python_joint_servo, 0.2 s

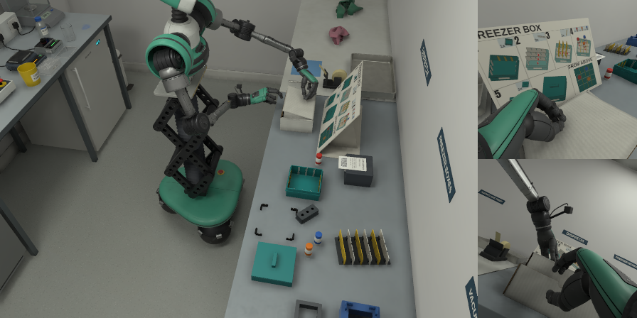R joints 23 21 -80 95 -74 -64 112, 436 72 83, 80 26 -53, 56 -1 83, 37, tips 15 22 125, 24 71 125, 6 77 126, -10 40 66, -21 39 60. L joints 50 35 -57 76 77 -43 19, 582 75 108, -13 -52 -84, -97 25 -1, 0, tips 15 -43 123, 24 -51 125, 7 -51 125, -10 -41 59, -21 -41 54. Torso joints 369. Base. Camera 638 -1603 1329, -17 69 -70, 98 20 -4
right.servo_j([0.409, 0.359, -1.395, 1.658, -1.295, -1.121, 1.963])
right.gripper.move(0.037)
right.move_thumb(0.015, 0.022, 0.125)
right.move_index(0.024, 0.071, 0.125)
right.move_middle(0.006, 0.077, 0.126)
right.move_ring(-0.010, 0.040, 0.066)
right.move_little(-0.021, 0.039, 0.060)
left.servo_j([0.880, 0.615, -0.996, 1.335, 1.342, -0.748, 0.339])
left.gripper.move(0.000)
left.move_thumb(0.015, -0.043, 0.123)
left.move_index(0.024, -0.051, 0.125)
left.move_middle(0.007, -0.051, 0.125)
left.move_ring(-0.010, -0.041, 0.059)
left.move_little(-0.021, -0.041, 0.054)
torso.move(0.369)
base.move(0.000, 0.000, 0.000)

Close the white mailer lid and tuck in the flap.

right.servo_j([0.357, 0.425, -1.406, 1.806, -1.306, -1.165, 1.892])
right.gripper.move(0.036)
right.move_thumb(0.015, 0.021, 0.125)
right.move_middle(0.006, 0.073, 0.125)
right.move_little(-0.021, 0.039, 0.059)
left.servo_j([0.861, 0.613, -1.001, 1.331, 1.337, -0.735, 0.334])
left.move_thumb(0.015, -0.044, 0.123)
left.move_index(0.023, -0.048, 0.124)
left.move_middle(0.006, -0.048, 0.124)
left.move_ring(-0.010, -0.042, 0.059)
left.move_little(-0.021, -0.041, 0.055)
